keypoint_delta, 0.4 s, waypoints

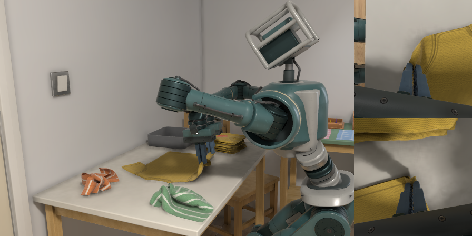R 135 424 1447, 11 99 -5, 89 -12 -45, 4. L 80 391 1214, 11 99 -6, -89 12 44, 4. Base. Camera 1237, -1 19 98, 100 4 0

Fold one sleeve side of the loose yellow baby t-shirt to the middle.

R479489510521498489513496493 L457471521514499492522494489 B500500500
